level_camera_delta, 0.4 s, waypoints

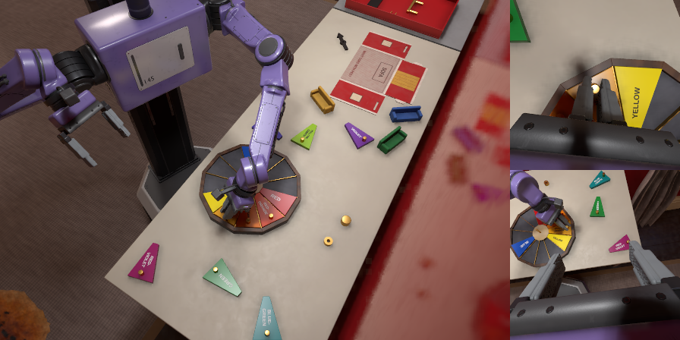R -336 658 489, 52 77 -37, -53 -5 -85, 94. L -81 976 478, -40 91 -14, -35 -1 94, 12. Base. Camera 1029, 0 84 54, 100 0 0

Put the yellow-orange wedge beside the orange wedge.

R500500500 L500504500500500499517 B500500500
